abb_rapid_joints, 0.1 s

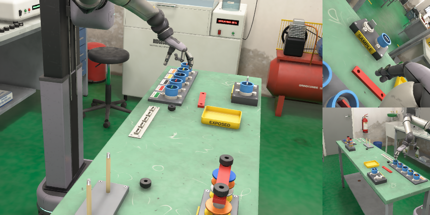R joints 135 61 29 134 -131 -54 90, 441 -180 119, 1 0 -100, 100 -8 1, 81, tips 13 -10 103, 20 89 104, 5 89 105, -8 34 55. Torso joints 819. Base. Camera 579 -1645 576, -12 91 -40, 99 16 6
MoveAbsJ [135.4,61.0,29.0,133.9,-131.2,-53.9,89.7], vmax, fine, tool0;
g_MoveTo 80.6;
Set_thumb [13.0,-9.9,103.4];
Set_index [20.4,89.3,104.2];
Set_middle [5.0,88.9,105.1];
Set_ring [-8.3,33.9,55.0];
Set_torso [819.4];
Set_base [0.0,0.0,0.0];

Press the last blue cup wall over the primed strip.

MoveAbsJ [145.0,62.5,29.9,134.9,-119.4,-56.6,81.6], vmax, fine, tool0;
Set_thumb [13.2,-10.1,103.5];
Set_index [20.3,89.5,104.5];
Set_middle [4.9,89.4,105.0];
Set_ring [-8.8,34.0,54.3];
